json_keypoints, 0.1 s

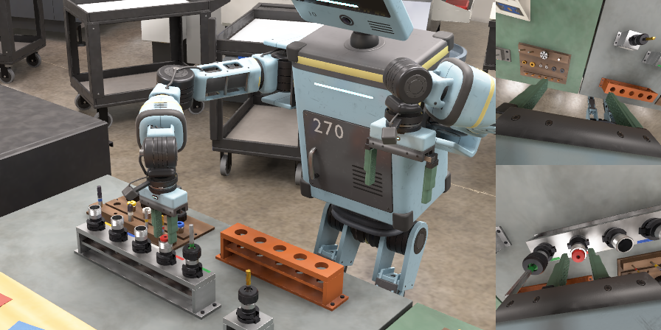R 564 -171 153, -2 0 -100, 1 -100 0, 36. L 457 357 401, 0 0 -100, 0 -100 0, 110. Base. Camera 1644 998 1021, -70 -59 -40, -65 76 0
{"right": {"points": [566.1, -170.9, 273.2, 564.1, -143.2, 153.2, 564.4, -199.2, 153.3]}, "left": {"points": [457.3, 356.8, 521.0, 457.1, 291.8, 401.1, 457.0, 421.8, 401.0]}, "base": [0.0, 0.0, 0.000]}

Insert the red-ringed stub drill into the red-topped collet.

{"right": {"points": [561.9, -171.4, 275.2, 559.9, -143.6, 155.2, 560.1, -199.7, 155.3]}, "left": {"points": [457.1, 356.7, 521.3, 457.1, 291.6, 401.4, 456.9, 421.6, 401.3]}, "base": [0.1, 0.0, 0.000]}
